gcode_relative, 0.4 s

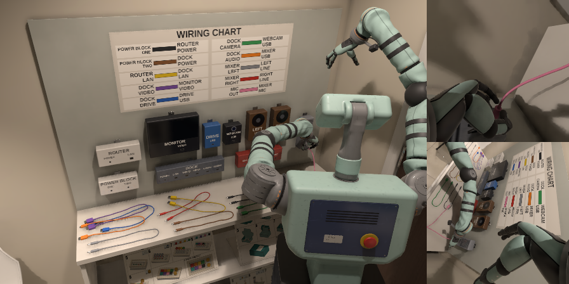R 535 -82 606, 44 -29 -85, 27 94 -18, 81, tips 13 -10 103, 18 89 104, 3 90 105. L 700 -49 132, 37 16 -91, -42 91 -1, 10, tips 17 -23 91, 15 -55 92, 6 -36 57. Base. Camera -704 323 921, 87 7 -48, 8 -100 1

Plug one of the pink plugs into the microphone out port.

T2 G91 G1 X-5.0 Y-1.9 Z-0.6 A0.0 B0.0 C0.0 S9.3
T2 M100 (thumb) -1.0 0.5 0.0
T2 M100 (index) -1.0 -0.3 0.2
T2 M100 (middle) 0.0 0.1 2.6
M100 (base) -0.3 -0.1 0.0
